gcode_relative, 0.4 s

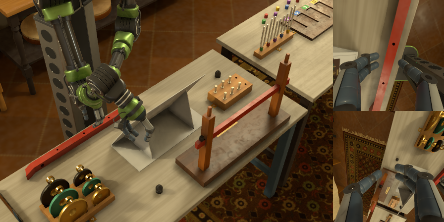R 565 -424 441, 21 3 -98, -97 -14 -21, 28, tips 0 -23 145, 12 22 146, -12 22 146. L 155 -228 91, -3 -20 -98, -100 9 1, 41, tips 0 30 145, 12 -29 147, -12 -29 147. Base. Camera 1161 -1202 1587, -37 58 -72, 84 54 1

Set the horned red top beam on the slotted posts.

T1 G91 G1 X0.0 Y0.0 Z0.0 A0.0 B0.0 C0.0 S28.3
T2 G91 G1 X-6.8 Y-13.4 Z-17.9 A-0.3 B-0.3 C-4.1 S41.4
